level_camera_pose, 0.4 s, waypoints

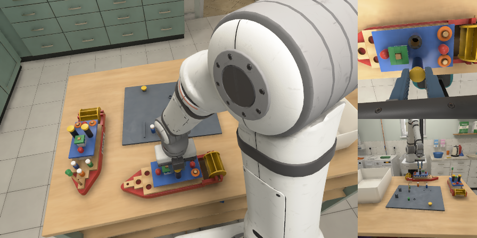R -35 655 310, 0 100 0, 98 0 20, 25. Base. Camera 796, -4 79 61, 100 5 0
R491664328500600500598500520025 B500500500

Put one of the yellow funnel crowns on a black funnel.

R492664327500600500598500520036
